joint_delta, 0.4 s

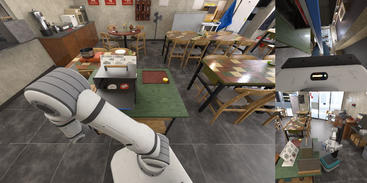R joints -54 35 127 -59 100 75, 383 125 213, 37 -93 1, 0 1 100, 12. Torso joints 479. Base. Head -25 45. Camera -2 116 713, 64 -30 -71, -42 -91 0

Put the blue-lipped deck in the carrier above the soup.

R544508488455498497488 B500500500 E501500
